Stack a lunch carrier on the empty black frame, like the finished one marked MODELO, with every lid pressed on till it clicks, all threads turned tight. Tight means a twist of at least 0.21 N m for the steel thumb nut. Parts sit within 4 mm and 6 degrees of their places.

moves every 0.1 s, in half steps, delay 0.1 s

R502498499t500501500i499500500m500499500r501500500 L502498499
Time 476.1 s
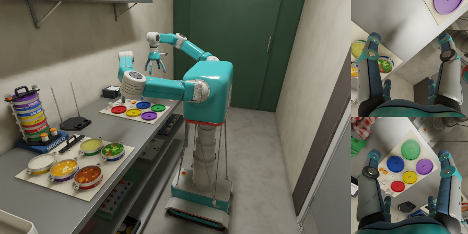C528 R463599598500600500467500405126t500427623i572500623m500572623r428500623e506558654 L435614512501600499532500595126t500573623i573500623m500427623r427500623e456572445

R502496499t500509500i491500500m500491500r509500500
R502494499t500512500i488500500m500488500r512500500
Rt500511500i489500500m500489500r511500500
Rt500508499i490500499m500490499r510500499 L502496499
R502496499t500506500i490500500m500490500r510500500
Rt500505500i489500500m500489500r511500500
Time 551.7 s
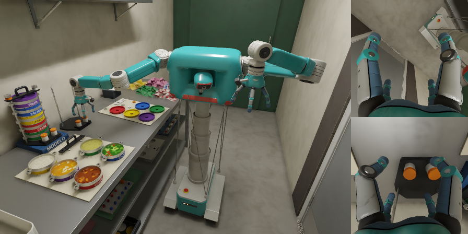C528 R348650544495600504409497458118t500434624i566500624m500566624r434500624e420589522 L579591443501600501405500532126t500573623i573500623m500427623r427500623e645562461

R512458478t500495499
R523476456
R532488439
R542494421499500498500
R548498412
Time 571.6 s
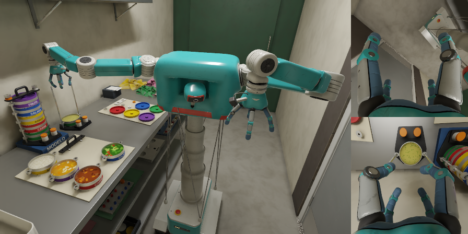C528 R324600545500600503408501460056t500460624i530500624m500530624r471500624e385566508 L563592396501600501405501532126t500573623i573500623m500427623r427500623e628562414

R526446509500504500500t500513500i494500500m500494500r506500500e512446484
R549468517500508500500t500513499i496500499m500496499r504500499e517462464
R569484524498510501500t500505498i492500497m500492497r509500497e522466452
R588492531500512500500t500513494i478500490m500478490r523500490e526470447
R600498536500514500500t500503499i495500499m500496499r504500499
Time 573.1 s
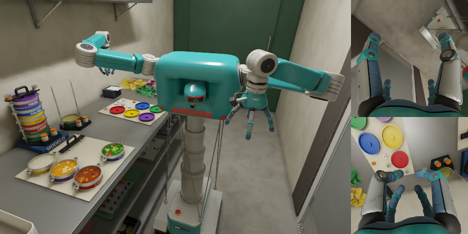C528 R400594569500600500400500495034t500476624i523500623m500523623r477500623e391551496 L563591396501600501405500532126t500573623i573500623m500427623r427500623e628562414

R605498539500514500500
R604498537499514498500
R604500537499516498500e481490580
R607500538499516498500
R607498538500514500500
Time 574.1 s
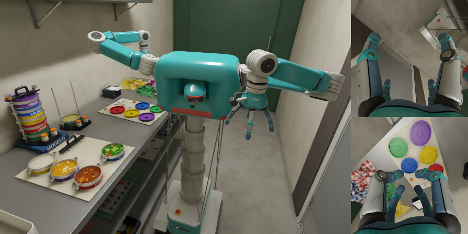C528 R456597587499600499402499522034t500476624i523500623m500523623r477500623e391545551 L563591396501600501405500532126t500573623i573500623m500427623r427500623e628561414

R562548522501510498500
R544568515
R523586508
R509600504500500500500
R502606501
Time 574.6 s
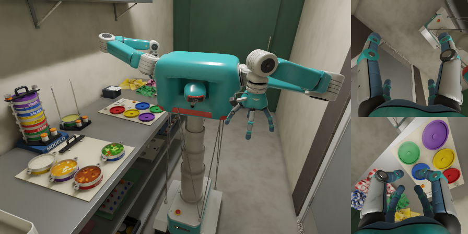C528 R464619590500600499403500525034t500476624i523500623m500523623r477500623e397550566 L563591396501600501405500532126t500573623i573500623m500427623r427500623e628561414

R501610502
R500610500
R500606500
R500598500
R500586500
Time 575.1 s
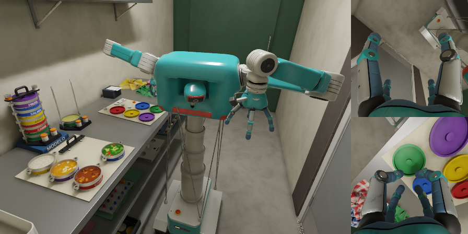C528 R464646590500600499403500525034t500476624i523500623m500523623r477500623e401560576 L563591396501600501405500532126t500573623i573500623m500427623r427500623e628561414

R500564500
R500542500
R501520502
hold
hold
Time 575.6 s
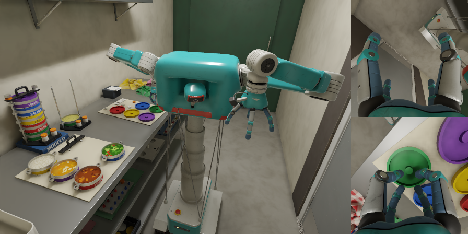C528 R464657590500600499403500525034t500476624i523500623m500523623r477500623e403566579 L563591396501600501405500532126t500573623i573500623m500427623r427500623e628561414

hold
R501512502
R501530502
R501542502
R501546504
R501540504
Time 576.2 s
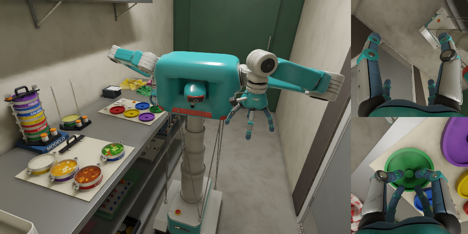C528 R465665591500600499403500524034t500476624i523500623m500523623r477500623e405571581 L563591396501600501405500532126t500573623i573500623m500427623r427500623e628561414

R500530500
R500514500
hold
R500500500t500504500i496500500m500496500r504500500
Rt500512500i488500500m500488500r512500500
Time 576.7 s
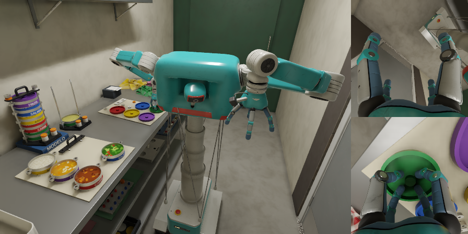C528 R465669591501600500403501525033t500477623i523500623m500523623r477500623e406573582 L563591396501600501405500532126t500573623i573500623m500427623r427500623e628561414

Rt500512500
Rt500507497i491500496m500491496r509500496
R498502501t500516489i476500483m500475483r524500483
Rt500525479i463500467m500463467r535500468
Rt500528477i461500464m500461464r537500465
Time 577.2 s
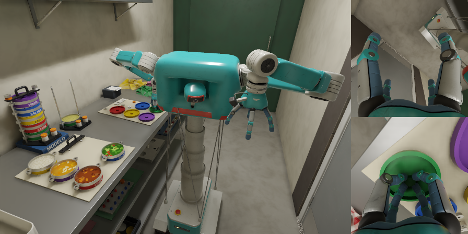C528 R465670591500600499403500524015t500487621i515500621m500515622r487500621e406573582 L563591396501600501405500532126t500573623i573500623m500427623r427500623e628562414

Rt500526479i462500466r536500467
Rm500462466
hold
hold
R501478502
R498456501
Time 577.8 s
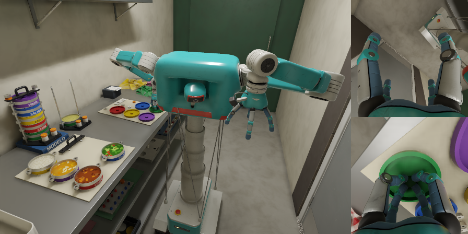C528 R465669591500600499403500524014t500487621i515500621m500515621r487500621e406572582 L563591396501600501405500532126t500573623i573500623m500427623r427500623e628561414

R491436498
R480424497
R459424495500492500500
R438432493500486500500
R420438490500484500500
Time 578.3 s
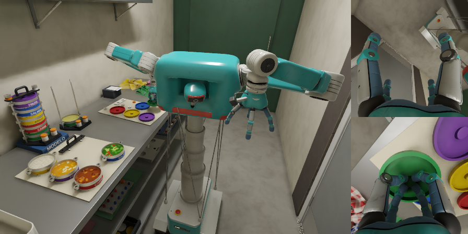C528 R458651590500600500402500521014t500487621i515500621m500515621r487500621e397558570 L563591396501600500405500532126t500573623i573500623m500427623r427500623e628561414

R411442486500484500500
R407442487500482500500
R405442488500482500500
R405442488498482501500
R405442488498482501500e496462399
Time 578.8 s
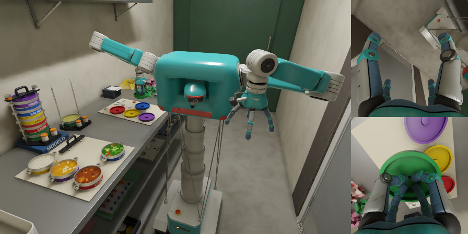C528 R433636587501600500400501505014t500487621i515500621m500515621r487500621e390541541 L563591396501600500405500532126t500573623i573500623m500427623r427500623e629561414

R405442490500482500500
R405444488500484500500
R405442488498484501500
R407442489500482500500
R407444489501482502500
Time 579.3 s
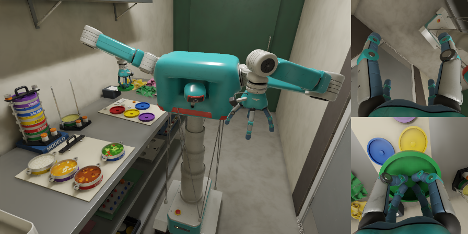C528 R407621583501600500401501488014t500487621i515500621m500515621r487500621e392534519 L563591396501600501405500532126t500573623i573500623m500427623r427500623e629561414

R405442488499484502500
R405442488498484501500
R407442489500482500500
R405442490500482500500
R405444488500482500500t500525481i463500466m500462465
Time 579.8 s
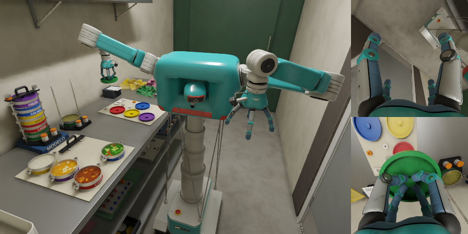C528 R382605580501600500404501472014t500487621i515500621m500515621r487500621e394533511 L563591396501600501405500532126t500573623i573500623m500427623r427500623e628561414

R405448481501482502500
R405452473499484502500
R407462460498488501500
R409472449500492500500
R413482437
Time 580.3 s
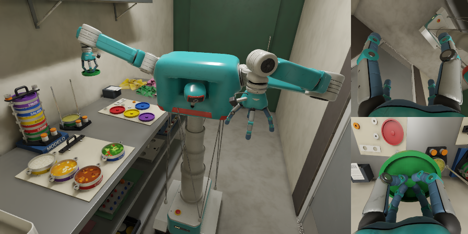C528 R355593573501600500409501459014t500487621i515500621m500515621r487500621e393534511 L563591396501600501405500532126t500573623i573500623m500427623r427500623e628561414

R418490430
R420496425
R423498426
R431500432
R442504442
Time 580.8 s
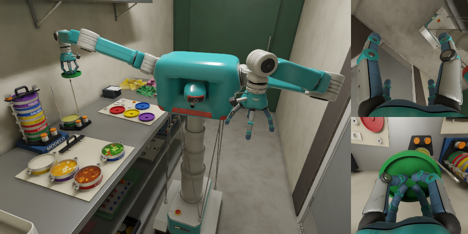C528 R333592553501600501409502458014t500487621i515500621m500515621r487500621e391540510 L563591396501600501405500532126t500573623i573500623m500427623r427500623e629561414

R457518458
R471534473
R484558488e493524498
R495580497e493528491
R501596502e491536490
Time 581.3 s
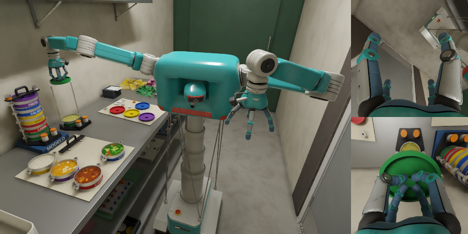C528 R324605545501600501409501458014t500487621i515500621m500515621r487500621e388548511 L563591396501600501405500532126t500573623i573500623m500427623r427500623e628562414

R501604502
R501608502
R501608502
R500606500
R500604500e491578498
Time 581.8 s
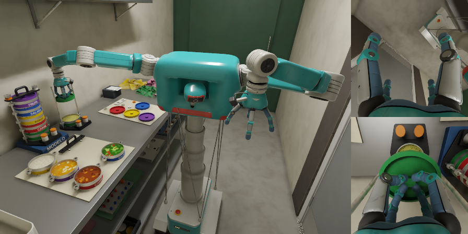C528 R324632545501600501409501458014t500487621i515500621m500515621r487500621e385563510 L563591396501600501405500532126t500573623i573500623m500427623r427500623e628561414

R501598502e496592493 Le500498500
R501586502e503592495
R501564502e504574501
R501540502i462500465m501462464r535500468e507546502
R501518502e504524501
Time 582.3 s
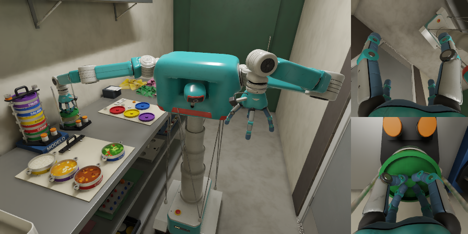C528 R324655545501600501409501458014t500487621i515500621m500515621r487500621e384583509 L563591396501600501405500532126t500573623i573500623m500427623r427500623e629561414

hold
hold
hold
R501506502499500502500
R501514504497500503500
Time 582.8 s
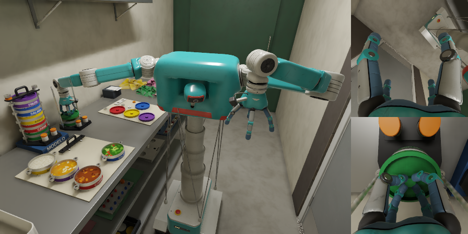C528 R323657545500600501409501458014t500487621i515500621m500515621r487500621e385585509 L563591396501600501405500532126t500573623i573500623m500427623r427500623e629561414

R501516504e503522503
R501514502e506526500
R502516499e504524501
R502520501e504522505
R502526501e502526508
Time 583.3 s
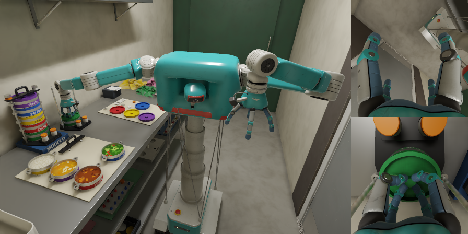C528 R324661545498600500409499458014t500487620i515500621m500515621r487500621e385590510 L564591396500600501405500532126t500573623i573500623m500427623r427500623e629561414

R501534502t500525480i463500466m500462466r536500467e506528507
R500536500
R502532499
R502520499e503520497
R502508499e506518492
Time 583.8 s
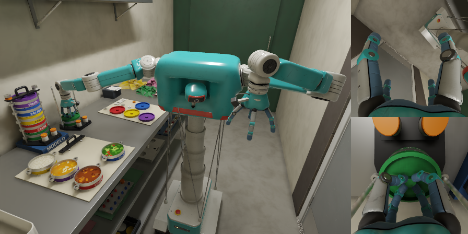C528 R324661545498600500409498458014t500487620i514500621m500515621r487500620e386592511 L564592396500600501405500532126t500573623i573500623m500427623r427500623e629561414

R502496499e504510493
R502486499e501504496
R502484501
hold
hold
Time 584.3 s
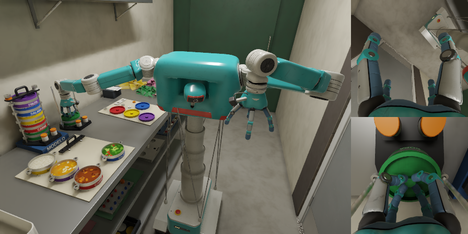C528 R324659545499600500409499458014t500487620i514500621m500515621r487500621e386593509 L563591396501600501405500532126t500573623i573500623m500427623r427500623e629561414

hold
R500502500501500502500t500520486i469500477m500469476r530500477
R500506500499500504500t500507496i488500494m500488494r512500494e505514496
R501504502t500499500i501500500m500501500r499500500e506516498
R501496502t500498500i502500500m500502500r498500500e504512499
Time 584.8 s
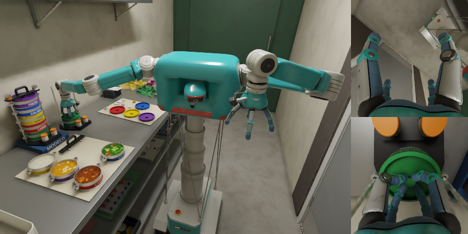C528 R324660545497600500409497458018t500485621i516500622m500517622r485500621e387595509 L563591396501600501405500532126t500573623i573500623m500427623r427500623e629561414

R501492502t500497500i502500500m500503500r497500500
R501484502t500501499i499500499m500499499r501500499
R501464502t500496500i503500500m500504500r495500500
R500442500t500485502i514500501m500514501r485500501
R500420500t500475503i524500502m500524502r475500502
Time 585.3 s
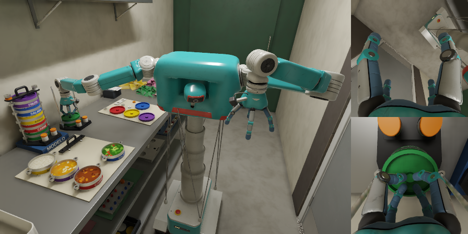C528 R323651545497600500409497458034t500476622i524500622m500524622r477500622e387593507 L563591396501600501405500532126t500573623i573500623m500427623r427500623e629561414

R502404501t500470502i530500501m500529501r469500502
R501396502t500469501i531500501m500531501r468500501e495444489
R500394500t500470500i531500500m500531500r468500500e494440493
R500394500t500477500i527500499m500527499r473500499e497446497
R501394502i518500499m500518499r482500499e498444501
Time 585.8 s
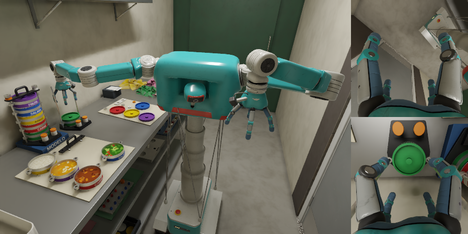C528 R324623545497600500409497458121t500433624i567500624m500567624r433500624e385578504 L563591396501600501405500532126t500573623i573500623m500427623r427500623e629561414

R501392502t500492499e496444507
R501394502e498448513
R501404502e498450515
R500416500t500499500e502444514
R500436500e503450512
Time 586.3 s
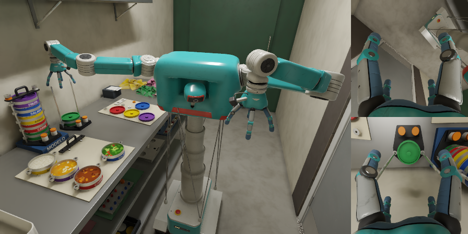C528 R324600545497600500409497458126t500427623i573500623m500573623r427500623e385563507 L563591396501600501405500532126t500573623i573500623m500427623r427500623e629561414

R501458502e504468507
R499480502
hold
R501498502
hold
B499500500
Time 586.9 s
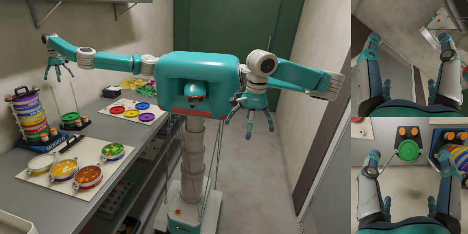C528 R324594545497600499409497458126t500427623i573500623m500573623r427500623e385559509 L563591396501600501405500532126t500573623i573500623m500427623r427500623e629561414

R500498500 B490500500
B477500500
B470500499
B472500499
B484500499
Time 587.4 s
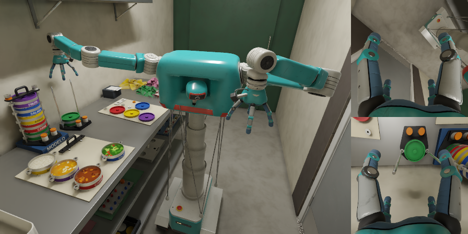C528 R328594558497600499409497459126t500427623i573500623m500573623r427500623e389559519 L568591409500600500405500532126t500573623i573500623m500427623r427500623e632561424

hold
hold
hold
hold
hold
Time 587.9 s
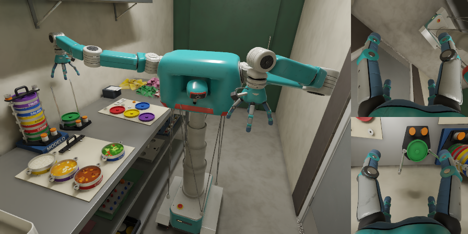C528 R328594557497600499409497459126t500427623i573500623m500573623r427500623e389559521 L567591408501600500405500532126t500573623i573500623m500427623r427500623e633561426

hold
hold
hold
hold
R501498483
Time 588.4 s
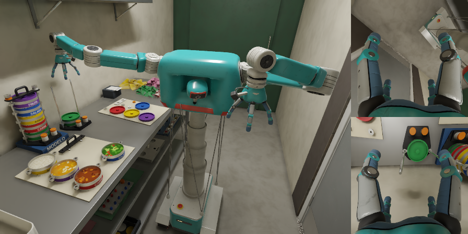C528 R328594557497600499409497459126t500427623i573500623m500573623r427500623e389559521 L567591408501600500405500532126t500573623i573500623m500427623r427500623e633561426

R502498458
R504498432
R504498413e521494442
R503496401e527484440
R505496393e527488442
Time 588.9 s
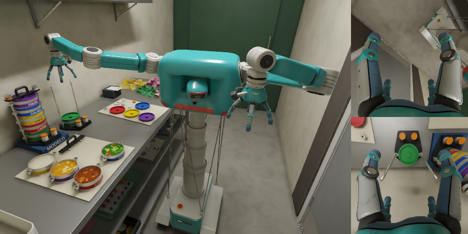C528 R328594537497600499409497459126t500427623i573500623m500573623r427500623e394558508 L567591407501600501405500532126t500573623i573500623m500427623r427500623e632561425

R504498391e528500446
R504498391e524502454
R505498393e524502460
R505498393e518500470
R507498392e520500474
